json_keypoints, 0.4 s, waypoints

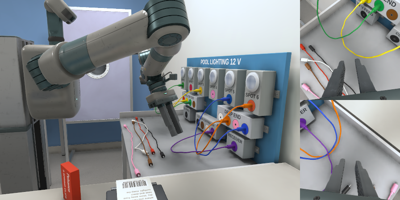R 516 -268 126, 31 -38 -87, -82 -57 -4, 26. L 545 127 183, 33 37 -87, 79 -61 4, 26. Base. Camera 259 -982 388, 21 96 -18, 98 -21 0
{"right": {"points": [479.8, -222.5, 230.9, 535.4, -255.1, 127.1, 497.4, -281.3, 125.2]}, "left": {"points": [505.3, 83.1, 287.8, 563.1, 112.9, 184.3, 526.5, 141.1, 182.3]}, "base": [0.0, 0.0, 0.000]}

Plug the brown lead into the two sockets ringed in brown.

{"right": {"points": [428.6, -204.5, 177.4, 460.4, -260.1, 73.3, 414.5, -266.1, 72.8]}, "left": {"points": [438.6, 180.7, 191.5, 472.6, 235.4, 87.7, 427.2, 243.8, 87.5]}}
